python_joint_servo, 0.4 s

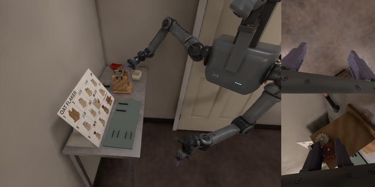R joints 41 120 -110 98 52 17 30, 285 -721 975, 95 -6 -31, -27 34 -90, 31. L joints 14 -9 -25 76 -24 -90 122, 461 -9 656, 2 -4 -100, -95 30 -3, 94. Torso joints 354. Base. Camera 1025 130 1623, -58 -52 -63, -67 74 0
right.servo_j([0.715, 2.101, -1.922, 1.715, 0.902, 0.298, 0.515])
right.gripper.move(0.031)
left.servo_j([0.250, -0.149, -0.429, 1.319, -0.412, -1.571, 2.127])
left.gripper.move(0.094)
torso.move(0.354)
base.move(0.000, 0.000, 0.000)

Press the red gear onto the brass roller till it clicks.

right.servo_j([0.708, 2.101, -1.905, 1.732, 0.889, 0.284, 0.505])
right.gripper.move(0.018)
